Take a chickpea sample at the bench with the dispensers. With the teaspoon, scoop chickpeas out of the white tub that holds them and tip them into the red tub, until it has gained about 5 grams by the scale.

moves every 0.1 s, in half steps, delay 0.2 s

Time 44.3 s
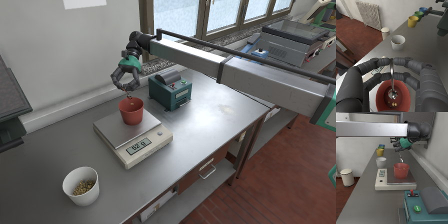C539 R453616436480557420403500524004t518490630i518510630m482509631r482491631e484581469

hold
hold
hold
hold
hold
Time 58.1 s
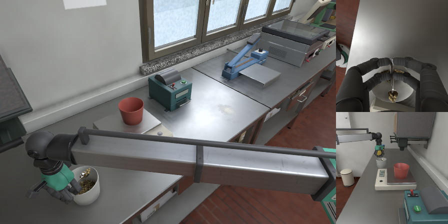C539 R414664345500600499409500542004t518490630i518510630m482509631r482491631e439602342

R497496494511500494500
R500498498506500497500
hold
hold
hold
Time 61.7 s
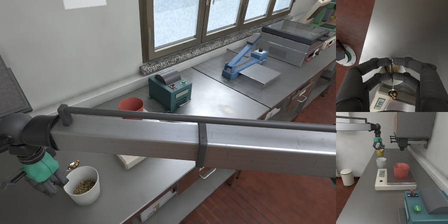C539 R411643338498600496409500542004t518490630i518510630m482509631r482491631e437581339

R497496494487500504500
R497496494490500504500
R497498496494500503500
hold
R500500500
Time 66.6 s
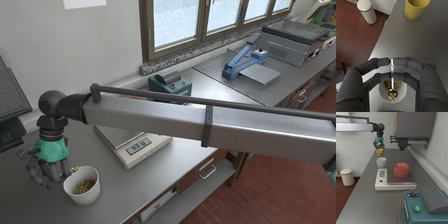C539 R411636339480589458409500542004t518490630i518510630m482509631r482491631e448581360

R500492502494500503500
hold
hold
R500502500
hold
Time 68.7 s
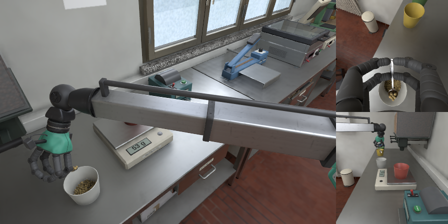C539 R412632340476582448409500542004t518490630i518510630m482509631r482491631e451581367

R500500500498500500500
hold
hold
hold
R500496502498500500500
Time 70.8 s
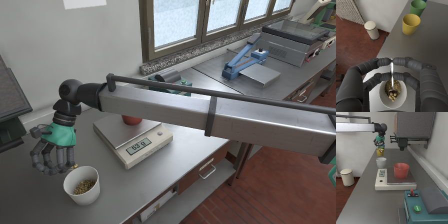C539 R413627342472575440409500542004t518490630i518510630m482509631r482491631e454581373

R501492504496500503500
R503492504494500503500
R503492504
R500496502498500500500
R500498500
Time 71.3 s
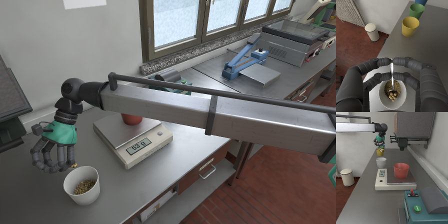C539 R413626343471572438409499542004t518490630i518510630m482509631r482491631e455581375

R500500500498500500500
hold
hold
R500498500498500500500
R502494502496500503500
R503492506494500503500
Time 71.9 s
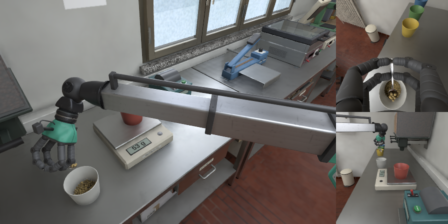C539 R413625343471572437409500542004t518490630i518510630m482509631r482491631e455581375

R501492504
R500496502496500501500
hold
hold
R500500500
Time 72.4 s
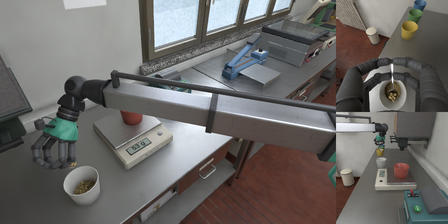C539 R413624344469569434409500542004t518490630i518510630m482509631r482491631e456581377

hold
R500498502498500502500
R500494502496500503500
R503494504
R503494504496500501500
hold
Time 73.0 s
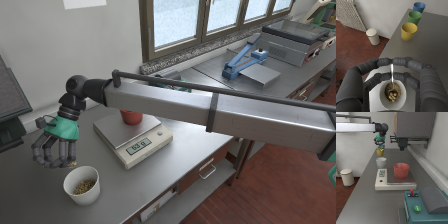C539 R413623344469567433409500542004t518490630i518510630m482509631r482491631e457581378

hold
hold
R500496502498500502500
R501494504496500503500
R501492504496500503500
R501494504496500501500
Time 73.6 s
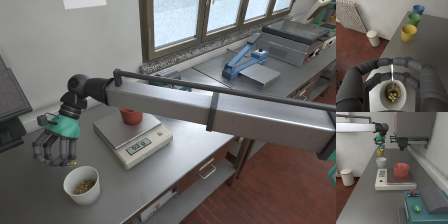C539 R414621345468565432409500542004t518490630i518510630m482509631r482491631e457581380

R502496502
hold
hold
hold
R500496502498500502500
R501494504496500503500
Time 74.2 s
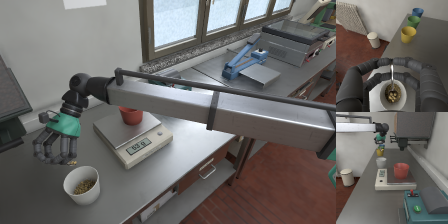C539 R414620345467564430409500542004t518490630i518510630m482509631r482491631e458581381

R501492504496500501500
R500494502496500501500
R502496502
hold
hold
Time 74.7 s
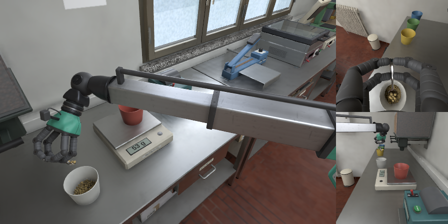C539 R414619346467561428409500542004t518490630i518510630m482509631r482491631e459581383

hold
R500496500498500502500
R500492502496500503500
R501492504496500501500
R501494504496500501500
hold
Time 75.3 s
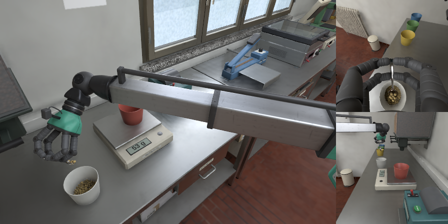C539 R414618346466560427409500542004t518490630i518510630m482509631r482491631e459581383

hold
hold
R500502500502502502500
R500504498505506505500
R501508494509512506500
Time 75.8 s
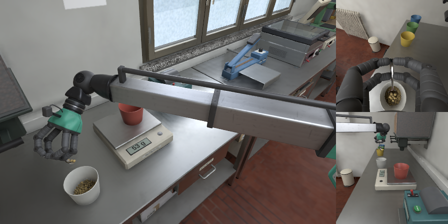C539 R414617347465558427410499543004t518490630i518510630m482509631r482491631e460581384

R501510492512516508500
R499508494512516508500
R499508494512516508500
R499508494512516508500
R499506494512516508500
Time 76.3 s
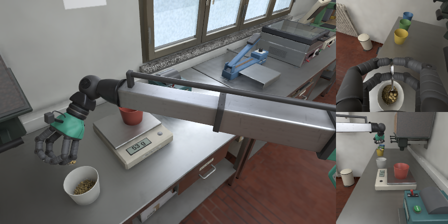C539 R414619345452562438417488554004t518490630i518510630m482509631r482491631e468581376

R499504496510514508500
R499502496507510507500
hold
hold
hold
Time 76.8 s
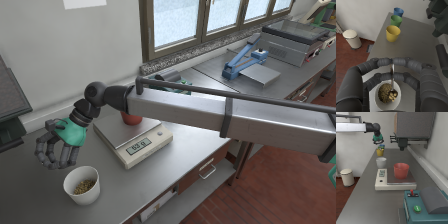C539 R413620344442563449423479561004t518490630i518510630m482509631r482491631e473581370

R502498500502502502500
R502496500503506506500
R502494498503510508500
R500492498504512510500
R500492500504510510500
R502494500503508508500
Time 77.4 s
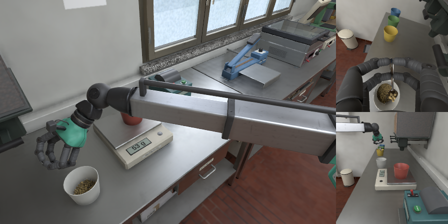C539 R413619344438562452427476564004t518490630i518510630m482509631r482491631e476581367

hold
R500500500
hold
hold
hold
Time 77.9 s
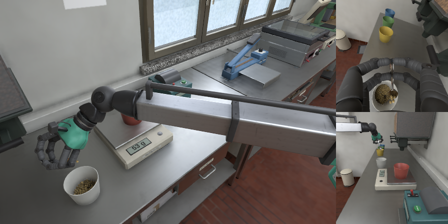C539 R413618344432560458432470567004t518490630i518510630m482509631r482491631e479581364

hold
hold
hold
hold
hold
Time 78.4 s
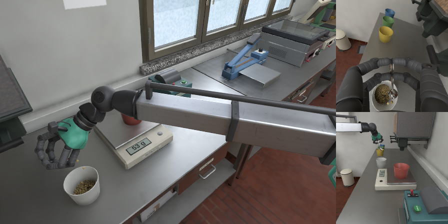C539 R413618345432560458432471567004t518490630i518510630m482509631r482491631e479581365

hold
hold
hold
R498502500498500498500
R496504503495502495500
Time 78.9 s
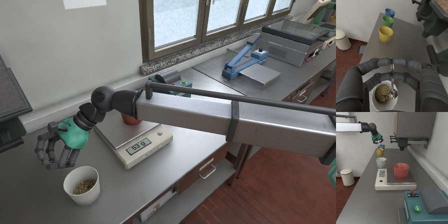C539 R413618345432560458432471567004t518490630i518510630m482509631r482491631e479581365

R495504509492502491500
R492504514488500488500
R491504518483500485500
R489502518481500483500
R491498518481500487500
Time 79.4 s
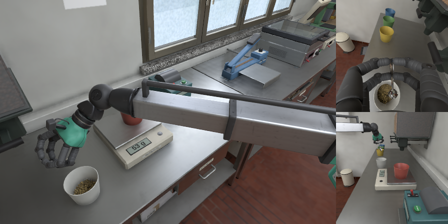C539 R412619346437562453431481570004t518490630i518510630m482509631r482491631e474581370

R495496515484500489500
R498496511488500492500
R497496507493500497500
R499496504496502499500
hold
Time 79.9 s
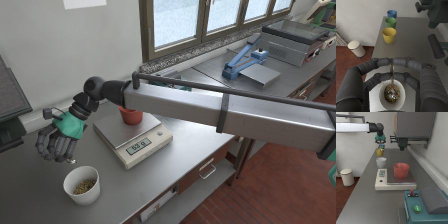C539 R411619350443561445430498571004t518490630i518510630m482509631r482491631e470581377

Rt500504498
hold
R500502500
R500508500e500506500
R500518500e500518500
R500530500e500530500
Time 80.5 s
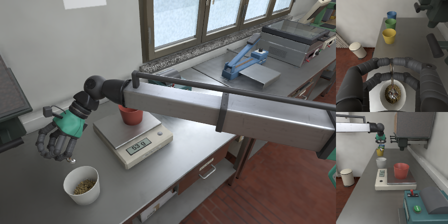C539 R410618351443560444430500572004t518490630i518510630m482509631r482491631e470581378

R500542500e498538498
R500552500e498544498
R500556500e495544497
R500554500e496544499
R500552500e498544498
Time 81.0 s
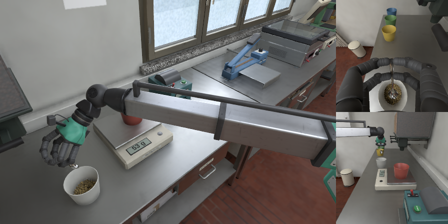C539 R411627351443561445430500572004t518490630i518510630m482509631r482491631e470590377

R500550500e498542500
R500550500e498542498
R500548500e498544500
R500550500e498544500
R500550500e498544500
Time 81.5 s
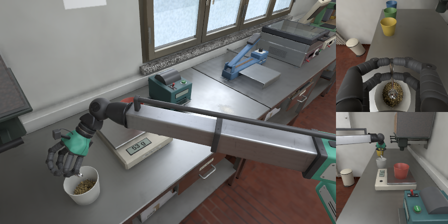C539 R411640351444562445430500572004t518490630i518510630m482509631r482491631e469602377

R500550500e498544500
R500548500e498544500
R500548500e500544500
R500542500e500544502
R500532500e503538504
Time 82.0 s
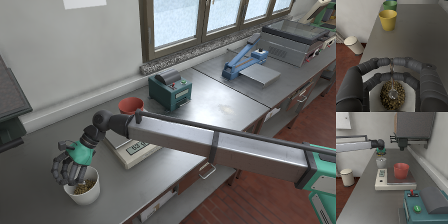C539 R410654350443561445430500572004t518490630i518510630m482509631r482491631e469617377

R500518500e500522502
hold
hold
R500502500502500498500
R500508500504500497500
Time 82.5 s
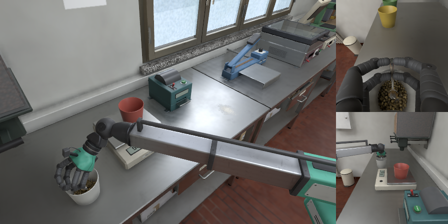C539 R410659350443560444430500572004t518490630i518510630m482509631r482491631e470623378

R502514500507500495500
R502520502508500490500
R503522504510500488500
R505522505510500490500
R512518510509500492500
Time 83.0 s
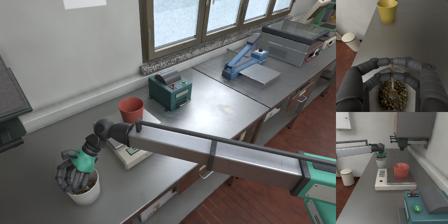C539 R411663351446566448430500572004t518490630i518510630m482509631r482491631e468622376

R517512515507500493500
R517506515
R512502510
R505502505
hold
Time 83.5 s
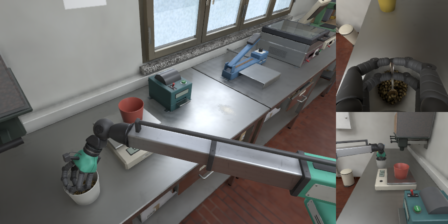C539 R414666354450572452430500572004t518490630i518510630m482509631r482491631e469622376

hold
hold
hold
hold
R500498502
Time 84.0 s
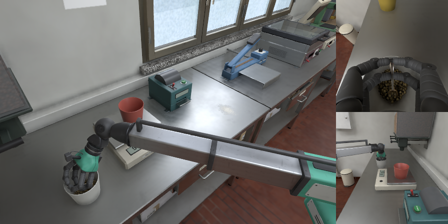C539 R415666354450572452430500572004t518490630i518510630m482509631r482491631e469622377

R500488502e500490502
R500476500e500476500
R500468500e500470500
R500476500e500476500
hold
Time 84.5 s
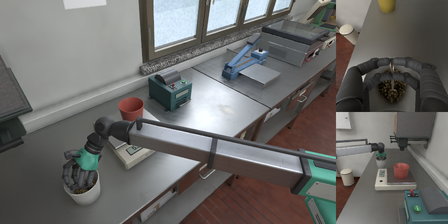C539 R415663354450572452430500572004t518490630i518510630m482509631r482491631e469618377

hold
hold
hold
hold
hold
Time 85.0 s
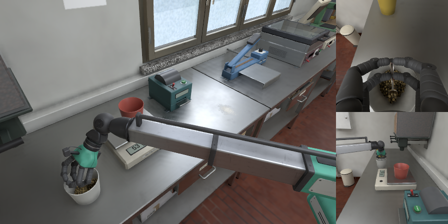C539 R415661354450572452430500572004t518490630i518510630m482509631r482491631e469617377

hold
hold
R500506500504500497500
R500512500505500495500
R497518496508500490500
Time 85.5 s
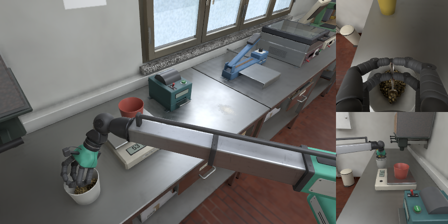C539 R415661354450572452430500572004t518490630i518510630m482509631r482491631e469617377

R495522495512500488500
R493520493510500490500
R495512495507500493500
R497506496503500495500
hold
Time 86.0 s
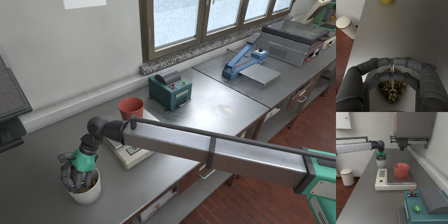C539 R414666354456579458430500572004t518490630i518510630m482509631r482491631e465617373

hold
hold
hold
hold
hold
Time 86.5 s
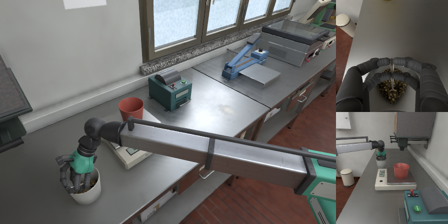C539 R414666353458581459430500572004t518490630i518510630m482509631r482491631e464617372

hold
hold
R500492500e500492500
R500478500e500480500
R500468500e500468500
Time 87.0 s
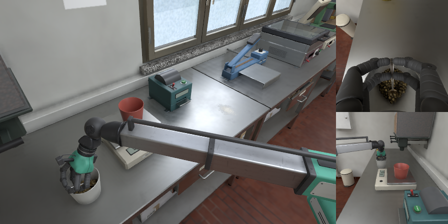C539 R414666353458581459430500572004t518490630i518510630m482509631r482491631e464616372

R500468500e500470500
R500480500e500480500
hold
hold
hold
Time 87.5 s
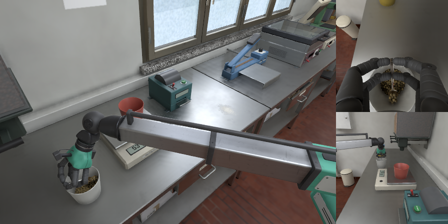C539 R414660353458581459430500572004t518490630i518510630m482509631r482491631e464610372

hold
hold
hold
R500506500504500497500
R498512498507500493500
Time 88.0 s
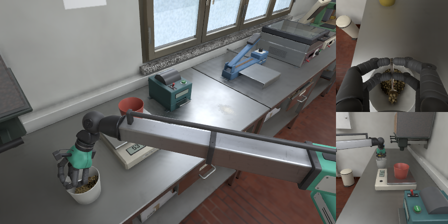C539 R414660353458581459430500572004t518490630i518510630m482509631r482491631e464610372

R495520495512500488500
R493524493516500485500
R493518493514500487500
R495512495508500490500
R498506498
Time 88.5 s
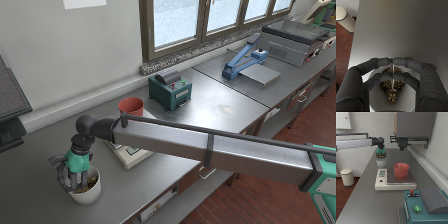C539 R413664352466588467430500572004t518490630i518510630m482509631r482491631e457610366

hold
hold
hold
hold
hold
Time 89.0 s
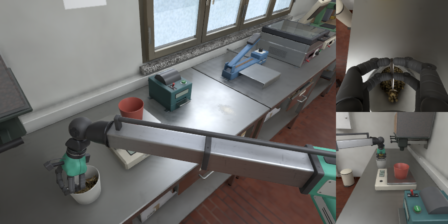C539 R412665352469590469430500572004t518490630i518510630m482509631r482491631e456610365

hold
R500500500
R500490500e502490500
R500474500e502474498
R500462500e500462498
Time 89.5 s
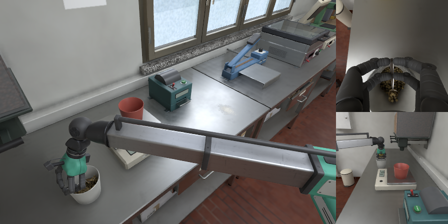C539 R412665352469590469430500572004t518490630i518510630m482509631r482491631e456610366

R500464500e500464498
R500478500e500478498
hold
hold
hold
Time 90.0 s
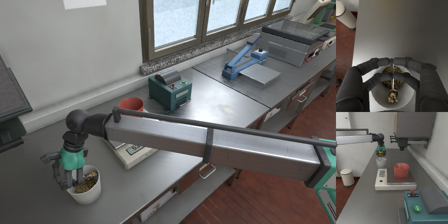C539 R412658352468590469430500572004t518490630i518510630m482509631r482491631e456602366

hold
R500502500504500497500
R500508498507500493500
R497514496512500488500
R495518497518500485500
R493518493519500480500
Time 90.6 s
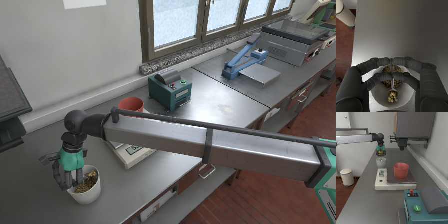C539 R412658352471591471430500572004t518490630i518510630m482509631r482491631e455602364

R492516491519500478500
R490514490519500480500
R488510488521500480500
R487506486521500480500
R485504486521500480500
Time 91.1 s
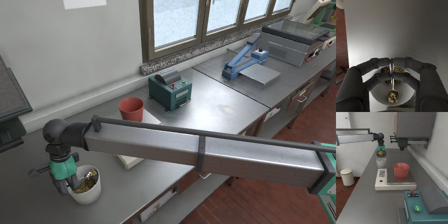C539 R411663350489599490430500572004t518490630i518510630m482509631r482491631e440602352

R488500488519500480500
R488498490517500481500
R492498491514500485500
R495498495508500490500
hold
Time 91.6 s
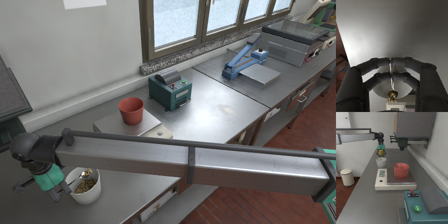C539 R408664348506600506430500572004t518490630i518510630m482509631r482491631e429602342

hold
hold
hold
hold
hold
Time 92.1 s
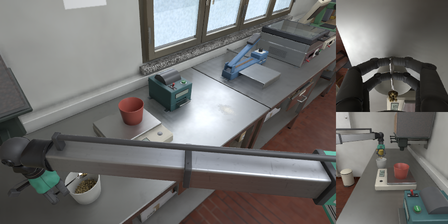C539 R407663347510599510430500572004t518490630i518510630m482509631r482491631e426603339

R500494500
R500484500e502484498
R500468500e500470498
R500454500e499460496
R500444500e497456494
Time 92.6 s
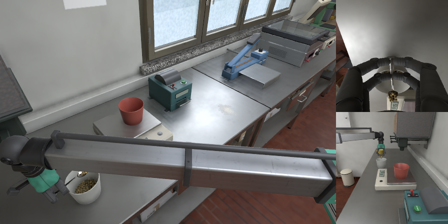C539 R407661347510599510430500572004t518490630i518510630m482509631r482491631e426601339

R500444500e499456494
R500444500e499456496
R500444500e499458496
R500448500e502456498
R500460500e504460499
